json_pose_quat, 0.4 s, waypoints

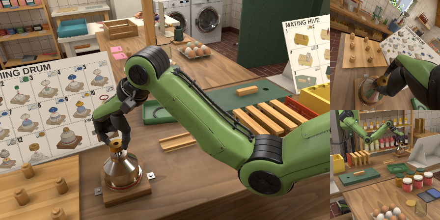R 647 -150 1006, 0 0 -100, 100 2 0, 18, tips 15 24 124, 15 68 125, 6 45 63, -10 43 56. Base. Camera 333 196 1362, 38 -76 -52, -91 -41 -7
{"arm": {"position": [0.647, -0.150, 1.006], "rotation": [0.000, 0.701, 0.713, -0.001], "gripper": 0.018, "thumb": [0.015, 0.024, 0.124], "index": [0.015, 0.068, 0.125], "middle": [0.006, 0.045, 0.063], "ring": [-0.010, 0.043, 0.056]}, "base": [0.000, 0.000, 0.000]}

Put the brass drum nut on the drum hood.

{"arm": {"position": [0.647, -0.151, 0.995], "rotation": [0.002, 0.702, 0.712, -0.002], "gripper": 0.003, "thumb": [0.016, 0.037, 0.121], "index": [0.017, 0.055, 0.122]}}
